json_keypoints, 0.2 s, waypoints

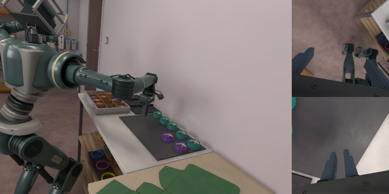R 320 -522 89, 0 1 -100, -100 -1 0, 16. L 358 302 301, 0 0 -100, 0 -100 0, 110. Base. Camera -597 -900 499, 88 37 -30, 43 -89 15
{"right": {"points": [319.7, -522.5, 208.5, 337.7, -521.6, 88.6, 301.9, -522.0, 88.5]}, "left": {"points": [358.4, 302.3, 420.6, 358.5, 237.2, 300.7, 358.3, 367.2, 300.5]}, "base": [0.0, 0.0, 0.000]}

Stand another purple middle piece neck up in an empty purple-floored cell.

{"right": {"points": [293.5, -622.2, 207.8, 311.2, -622.0, 87.8, 275.4, -622.5, 87.8]}, "left": {"points": [358.5, 302.0, 420.6, 358.5, 236.8, 300.7, 358.4, 366.8, 300.6]}, "base": [0.1, 0.1, 0.000]}
